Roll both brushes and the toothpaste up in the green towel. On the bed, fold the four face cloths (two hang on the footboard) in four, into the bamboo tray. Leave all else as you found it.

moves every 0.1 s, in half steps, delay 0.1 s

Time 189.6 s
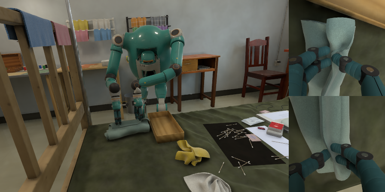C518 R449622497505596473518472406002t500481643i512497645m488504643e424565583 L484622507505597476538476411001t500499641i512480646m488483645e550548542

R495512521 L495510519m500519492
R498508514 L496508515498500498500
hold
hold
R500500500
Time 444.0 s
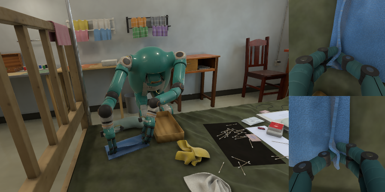C518 R447637443505599491547489412000t500491647i512507648m488506648e437586522 L491637465469586460445518582000t500506646i512495647m488492648e555584547

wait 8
R500500498t500512495i500491496m500491496 L502502498i500507497m500511496
R501500496t500503497i500499498m500500498 L501502496t500499498i500499499m500502498
R503500495t500489499i500513499m500514499 L503500495t500514500i500485500m500489499
R503500493t500480499i500521499m500521499 L503498493t500523500i500478500m500480499
R503500493t500479500i500522500m500521500 L503500493t500524500i500477500m500479499
R505500493t500487500i500514500 L501500494t500514499i500487499m500487499
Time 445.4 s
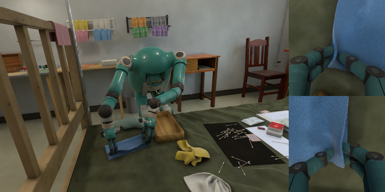C518 R448637442505599491547489412016t500482646i512516647m488516647e438585521 L492637464469586460445518582016t500517646i512484647m488484647e555583546

R505500493i500506500m500506500 L503500493t500508499
R503500495t500499500 L503500493i500499500m500499500
R501500496 L501500496
hold
R502500498
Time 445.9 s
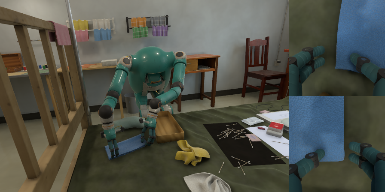C518 R449637440505599491547489412042t500470646i512529647m488529647e439584519 L492637462469586460445518582044t500532645i512471647m488471646e555581546

hold
Lt500499500
Lt500499501
L502500500
R500492500 L502492498t500499501
R502482498 L501482496t500499500
R503470495 L501470496
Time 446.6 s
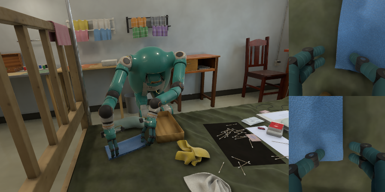C518 R449636440505599491547490412042t500470646i512529647m488529647e439584519 L493636462469586460445518582043t500531646i512471647m488471646e555581546

R503462495 L505462495500500498500
R499460496 L510460499t500499500
R500460498 L510460503498498498500
R500462500 L513464508
R500470500 L516468510498498498500
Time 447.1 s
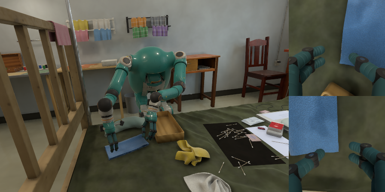C518 R449625439505599491547489412042t500470646i512529647m488529647e438580517 L495625462470586459445520581042t500530646i512471647m488471646e559581544

R500478500 L513476508
R500484500 L511486504498500500500
L505494503
hold
hold
